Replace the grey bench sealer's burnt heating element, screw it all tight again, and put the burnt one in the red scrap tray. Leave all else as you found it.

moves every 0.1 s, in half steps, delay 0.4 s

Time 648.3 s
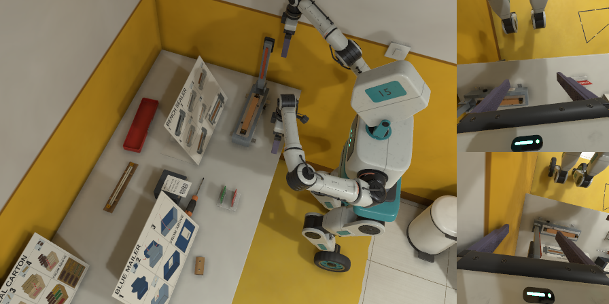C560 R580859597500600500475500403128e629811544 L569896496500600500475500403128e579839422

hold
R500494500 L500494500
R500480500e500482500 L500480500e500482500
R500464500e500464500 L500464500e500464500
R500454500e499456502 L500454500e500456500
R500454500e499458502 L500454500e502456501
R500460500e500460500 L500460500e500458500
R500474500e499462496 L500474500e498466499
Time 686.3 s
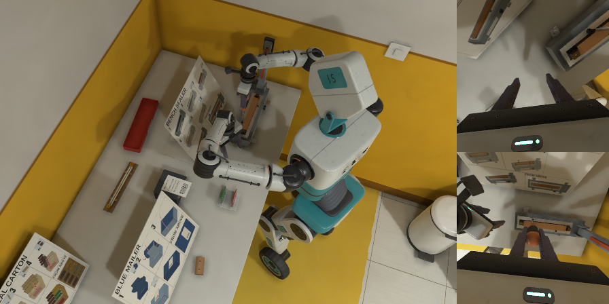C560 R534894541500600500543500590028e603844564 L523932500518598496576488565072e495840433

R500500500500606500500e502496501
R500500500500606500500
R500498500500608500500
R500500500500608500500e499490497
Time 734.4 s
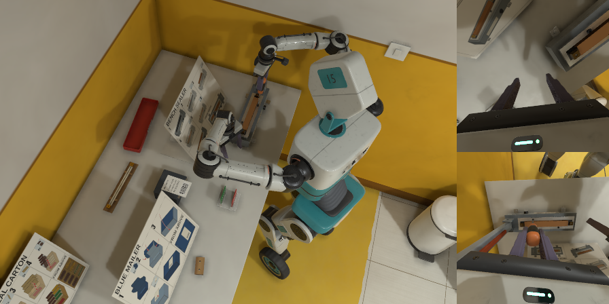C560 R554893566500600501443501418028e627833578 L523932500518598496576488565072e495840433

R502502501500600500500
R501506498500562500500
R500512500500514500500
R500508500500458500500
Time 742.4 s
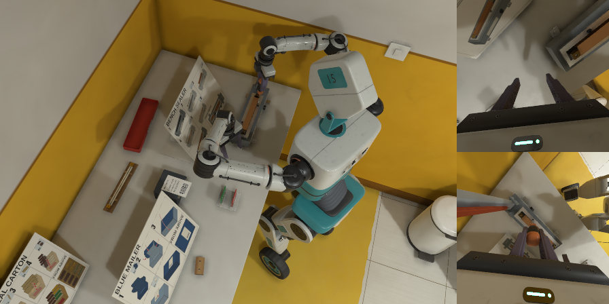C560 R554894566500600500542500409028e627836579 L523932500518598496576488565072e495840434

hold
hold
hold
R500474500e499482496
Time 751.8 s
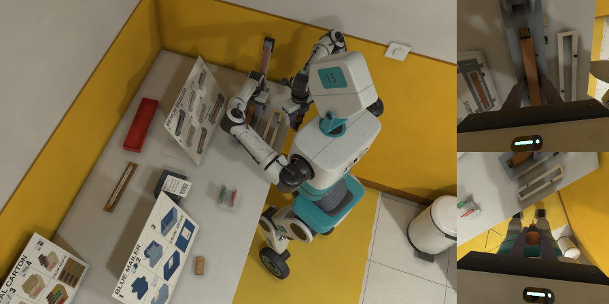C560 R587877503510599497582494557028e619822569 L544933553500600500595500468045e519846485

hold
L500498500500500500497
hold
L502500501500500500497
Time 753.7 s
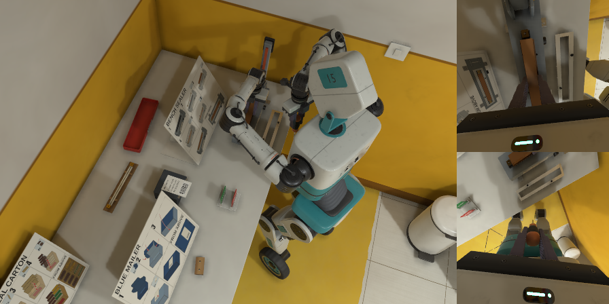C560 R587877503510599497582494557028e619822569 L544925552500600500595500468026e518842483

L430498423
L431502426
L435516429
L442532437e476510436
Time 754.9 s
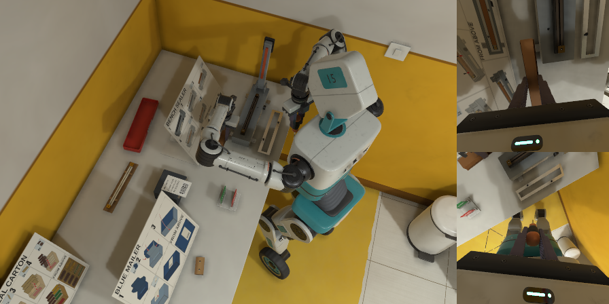C560 R587877503510600497582494557028e619822569 L511931517500600500595500468026e497842446

L500514500
hold
hold
L501506498500498500518
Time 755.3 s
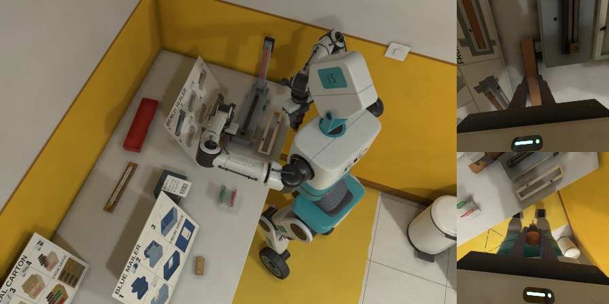C560 R587877503510600497582494557028e619822568 L511945517500600499595500468026e496849449

hold
hold
hold
hold
hold
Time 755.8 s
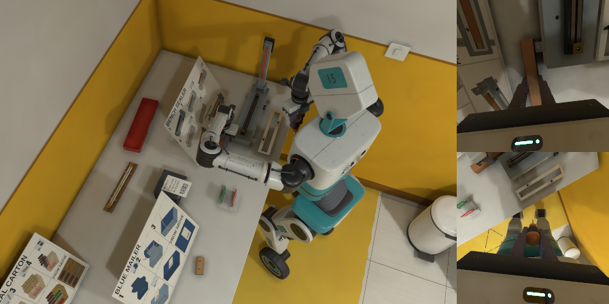C560 R587877503510600497582494557028e619822568 L511946517500600500595500469026e496849449

hold
L500474500
L502446501e502468494
L505422504503500499500
L515414507503502497483
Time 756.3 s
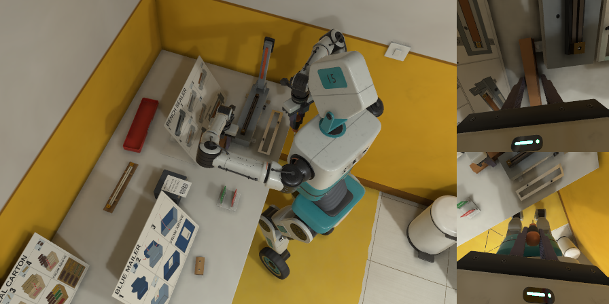C560 R587877503510599497582494557028e619822568 L511947517500600500595500469044e496850449

L541426517510502495500
L571448529519500493500
L587464536523500493500
L586478538523502493500e504490508
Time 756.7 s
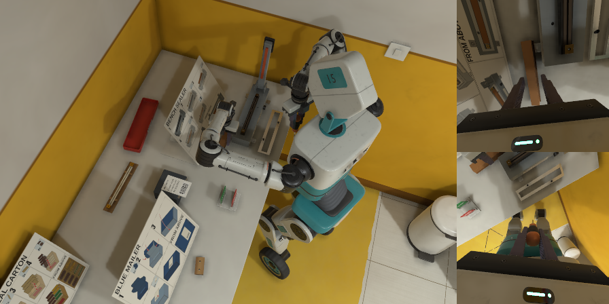C560 R587877503510599497582494557028e619822568 L512936517500600501595500469044e497844447

L568508530519502493500e503500511
L545534518513500494500
L522538509
L508528502
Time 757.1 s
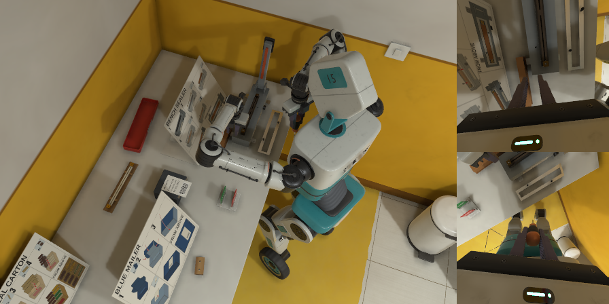C560 R587877503510599497582494557028e619822569 L525924522504599513595500469027e497839445

L500514500
hold
hold
hold
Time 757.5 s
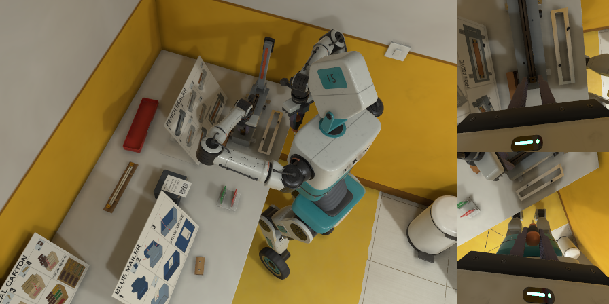C560 R587877503510599497582494557028e619822568 L536928527507597523595500468027e497841448

L500502500500500500472
hold
L500500500
hold
hold
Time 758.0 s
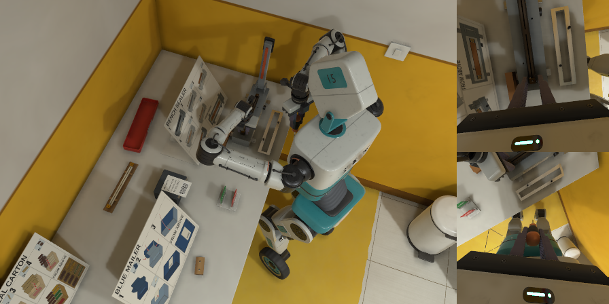C560 R587877503510600497582494557028e619822568 L536930527508597523595500468027e497842448

hold
hold
hold
hold
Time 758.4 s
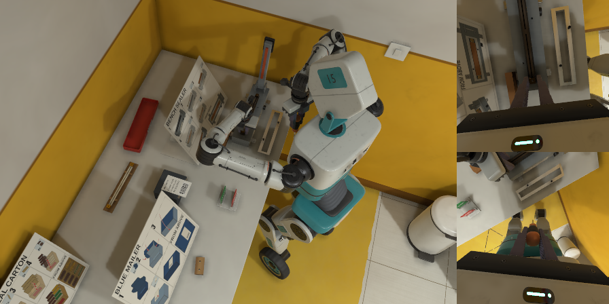C560 R587877503510600497582494557028e619822568 L536930527508597523595500468015e497842448

hold
L501486498
L501468496
L498444487500502500500
L491432468500504500500
L483450436500508500500
L476480410500510500500
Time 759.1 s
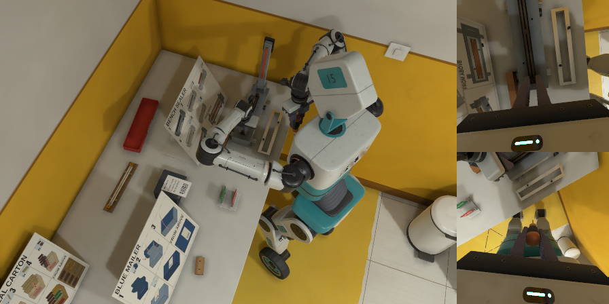C560 R587877503510599497582494557028e619822568 L536928527508597523595500468015e497842448

L473494399500510500500
L473496399498512499500e502514383
L473496399498512499500e512518382
L474496397498512499500e523530383
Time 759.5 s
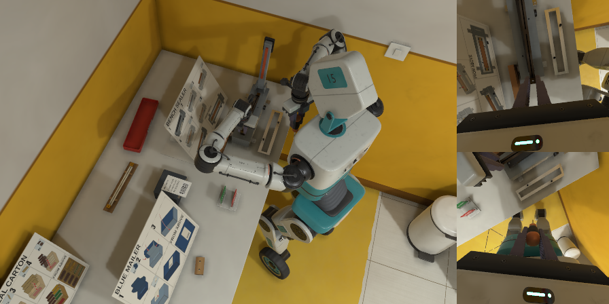C560 R587877503510600497582494557028e619822569 L533917517508597523593501464015e496838437

L472498397498512499500e533538383
L472498397498512499500
L474496397498510499500
L474496397497510501500
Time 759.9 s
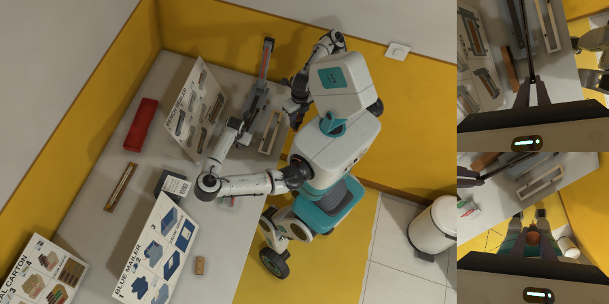C560 R587877503510600497582494557028e619822569 L527915495511597522590500456015e497841412

L472496397497512501500
L472496397498512499500
L472496397498512499500
L472496397498512499500e581554444
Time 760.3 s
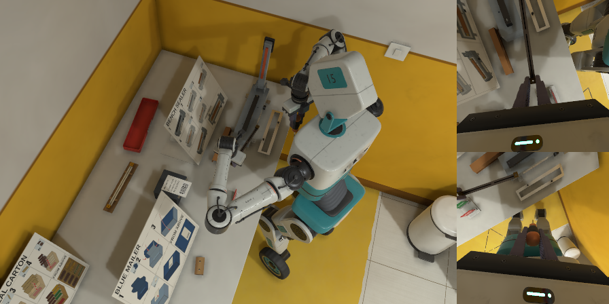C560 R587877503510599497582494557028e619822569 L521914472513597522586500448015e506851386

L472496397498510499500
L472498397498510499500e572524464
L473498395496512501500e571492462
L473496395497512501500e567472467
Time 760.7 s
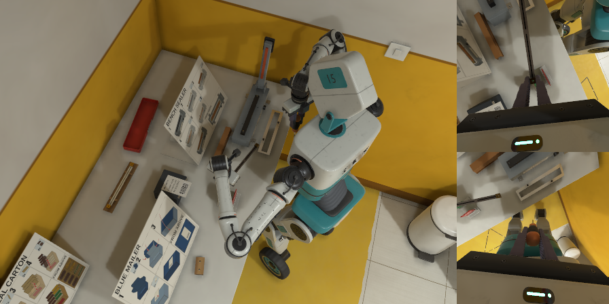C560 R587877503510599497582494557028e619822569 L516913453514597521581501441015e524863367

L472496397498512499500e562458470
L474496404498510499500e548454480
L482496440e526468490
L493500477497502501500e507486498
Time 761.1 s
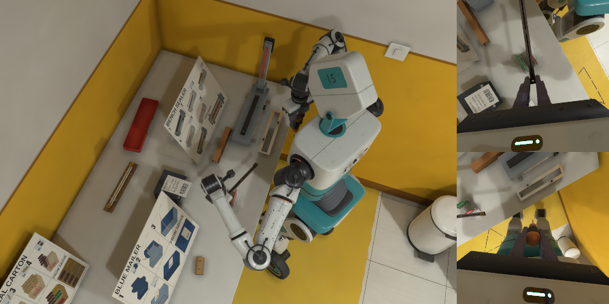C560 R587877503510599497582494557028e619822569 L510913427516597519575501434015e541869358

Le500498500
L498500499
hold
hold
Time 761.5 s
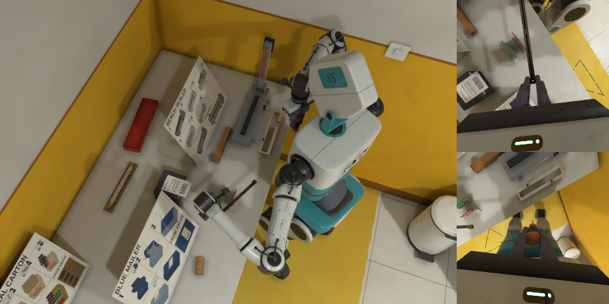C560 R587877503510600497582494557028e619822569 L506912411517597518571500430015e552861353

B500500498
B500500492
B500500484
B500500475
L499500502 B500500467
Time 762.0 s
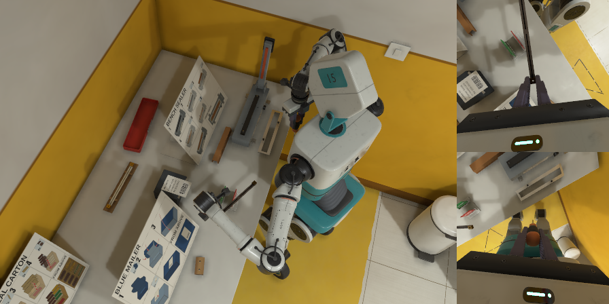C560 R587877503510599497582494557028e619822569 L506912411517597517571500429015e552861353

B500500459
B500500452
L501498503 B500500445
B500500439
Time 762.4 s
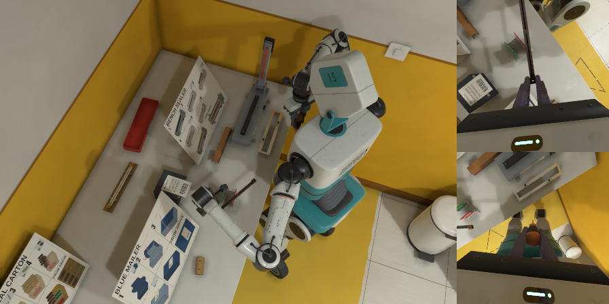C560 R589877505509600497584494553028e624822569 L503912416518597516567500426015e547861357

B500500433
R502500501 L500500500 B500500429
B500500425
B500500422
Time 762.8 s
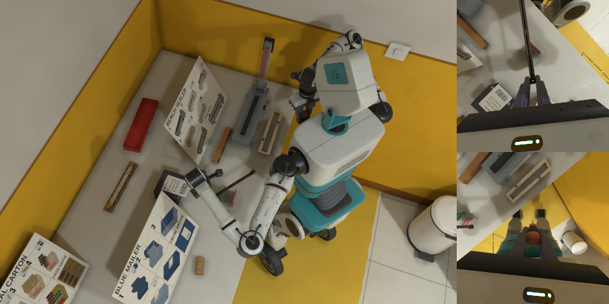C560 R595877509509600496590494543028e639822568 L499912432520597514558500419015e532861369

L499500502 B500500420
B500500420
B500500419
B500500420
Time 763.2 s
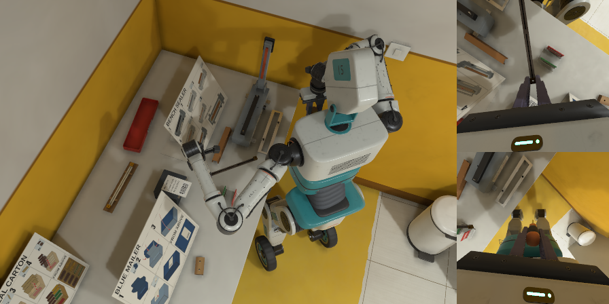C560 R607877514508600494598494520028e662822562 L496912462522597509537500407015e515861391

B500500421
B500500424
B500500428
B500500432
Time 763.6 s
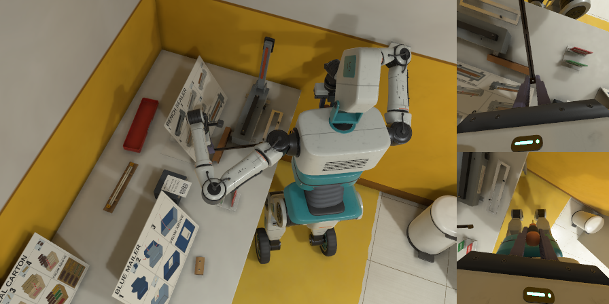C560 R621877517506600492600494495028e686822549 L500912494524597503513500401015e501861420

B500500437
B500500443
L499500497 B500500449
B500500456
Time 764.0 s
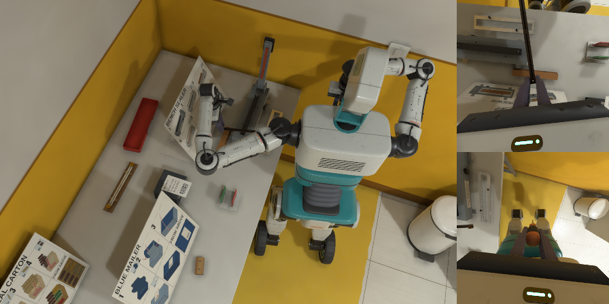C560 R634877516504600491596494472028e705822532 L511912522524597497490500401015e495861450

B500500464
B500500472
B500500480
B500500489
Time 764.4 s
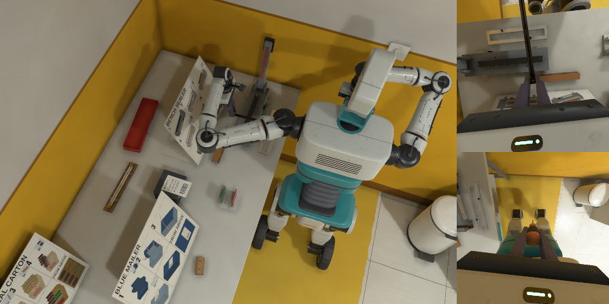C560 R644877513502600490589494456028e716822516 L524912541523597493472500404015e495861473

R497498501 L499498497 B498500496
B489500500
B476500500
L499500497 B462500500
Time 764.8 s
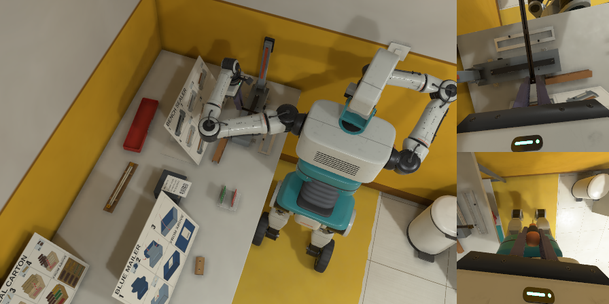C560 R648877511501600490585494448028e721822508 L531912549522597491463500407015e497861484

B451500499
B443500499
B440500499
R501500498 B441500499
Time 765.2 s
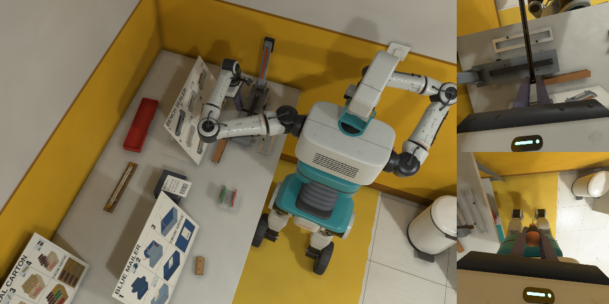C560 R647877507501599490585494447028e719822503 L530912545522597491463499407015e495861480

B446500499
B453500499
B464500499
B477500500
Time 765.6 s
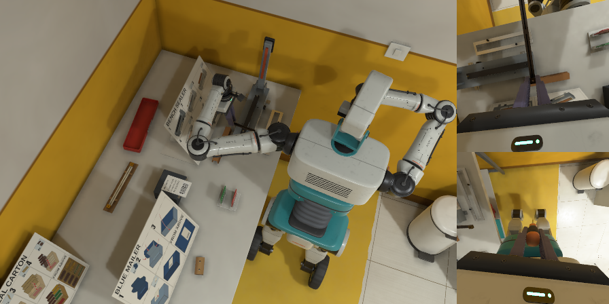C560 R637877484501599490584494447028e710822481 L520912524522597491463500407015e485861459

L501500503
B500500510
B502500526
L498500499 B500500543
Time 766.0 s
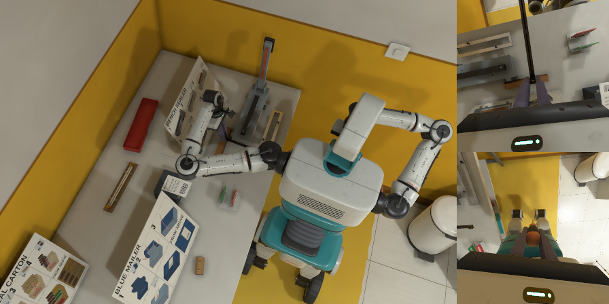C560 R628877465501600490584494447028e701822461 L512912504522597491462500407015e477861440

R496498499 L497500497 B499500555
L499500497 B499500562
B500500562
B500500557
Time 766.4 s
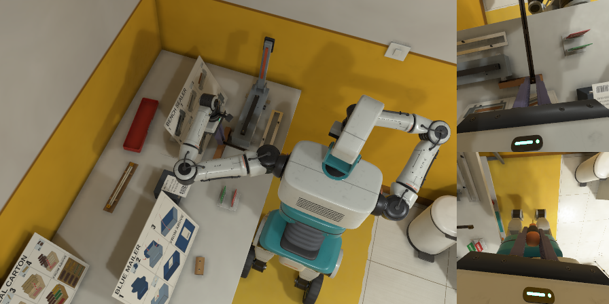C560 R626877464501599490586494450028e699822463 L509912500522597491465500406015e475861434

B499500546
B499500530
B500500512
R502500501 L501498503
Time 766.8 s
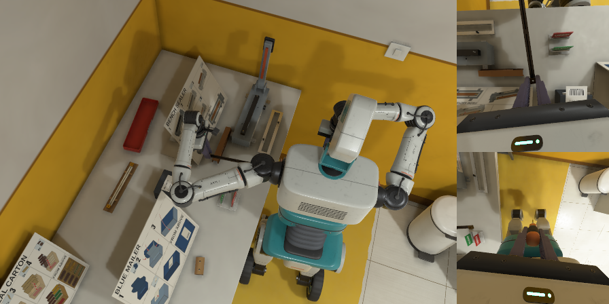C560 R616877468503599491594494466028e688822479 L494912481524597496483500401015e474861410

hold
L500500500
hold
hold
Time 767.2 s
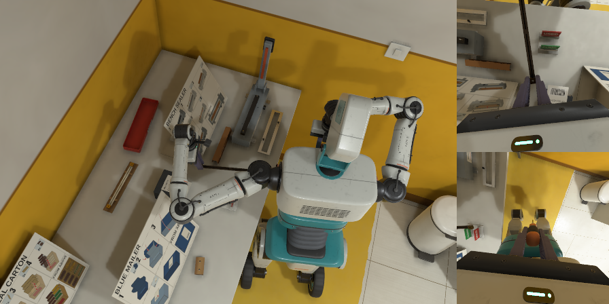C560 R611877468504599491597493475028e681822487 L488912469524597499493500400015e475861397

hold
L459492485502492501500e510474476
L416486467502484501500e517452459
L400482459504482501500e522466463
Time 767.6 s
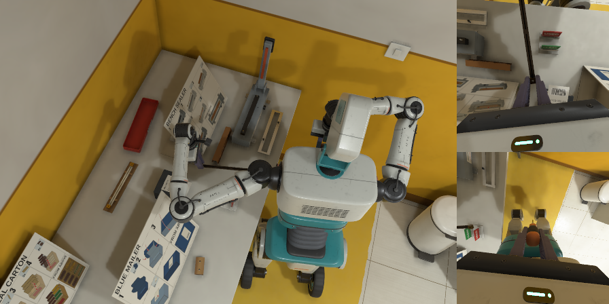C560 R611877468504600491597494475028e681822487 L488912470524597498492500400015e474861398

L401482462503482503500e517478472
L401484462503482503500e512474483
L400482464503482505500e507470492
L401482462503482505500e503482497
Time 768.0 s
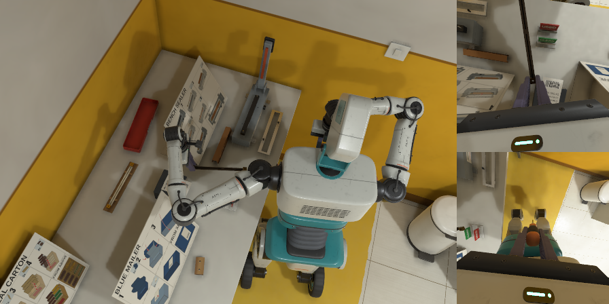C560 R611877468504600491597494475028e681822487 L477910466524597501500501400015e477856393

L401484462503480503500e496494507
L398486465503478503500e491498514
L396490471503474505500
L395500481503466505500
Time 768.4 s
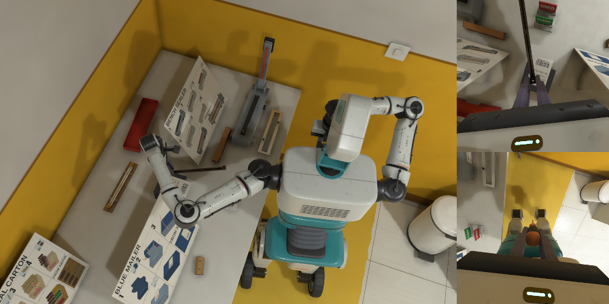C560 R611877468504600491597494475028e681822487 L455906457521597507514504401015e479850389

L393508493504458506500
L391516507506448506500
L393524518506442506500
L408530540506442506500e479518554
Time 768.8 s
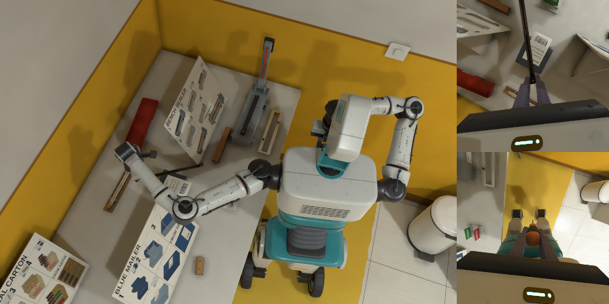C560 R611877468504600491597494475028e681822487 L432903450518597514532507405015e477849392

L427534563506448506500
L459536583504458506500
L487536599503468503500
L502536606503476503500
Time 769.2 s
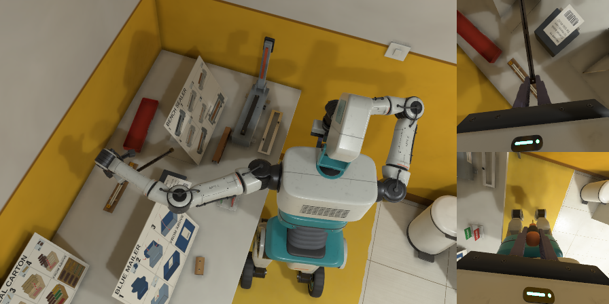C560 R611877468504600491597494475028e681822487 L409907452508597524565513425015e472849403

L504538604503478503500
L507536603504478501500
L507534603504478501500
L505534602504480501500
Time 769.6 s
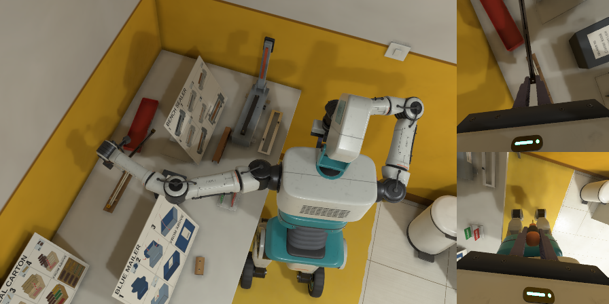C560 R611877468504600491597494475028e681822487 L402915471498596527584517448015e469852413

L504536600503480503500
L504536600503478503500
L506532594503480503500
L505520558502488501500
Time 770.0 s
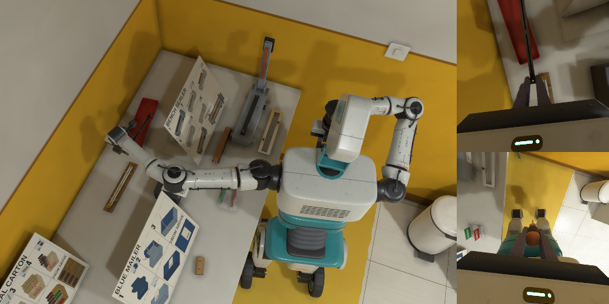C560 R611877468504600491597494475028e681822487 L403923494492596528591519463015e467854425

L500506519
hold
hold
L504530499
